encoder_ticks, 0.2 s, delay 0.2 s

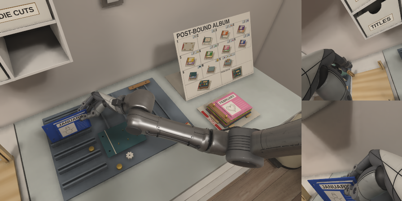R joints 20 11 -20 88 12 -33 70, 747 -105 892, 40 75 -53, 91 -41 11, 0, tips 17 42 134, 26 58 136, 7 58 135, -11 58 132. L joints 64 64 -48 117 58 -85 63, 673 252 1166, 0 0 -100, -100 0 0, 104, tips 9 10 133, 25 -112 135, 7 -113 135, -11 -113 131. Torso joints 788. Base. Camera 280 118 1473, 40 -54 -74, -81 -59 0
2271,2179,1825,3055,2188,1674,2847,0,17,42,134,26,58,136,7,58,135,-11,58,132,2779,2777,1502,3384,2713,1075,2766,104,9,10,133,25,-112,135,7,-113,135,-11,-113,131,788,0,0,2048

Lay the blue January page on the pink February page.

2261,2240,1826,3149,2219,1613,2875,0,23,82,111,19,33,123,6,46,129,-12,51,129,2779,2776,1501,3384,2713,1075,2766,104,9,10,133,25,-112,135,7,-113,135,-11,-113,131,788,0,0,2048
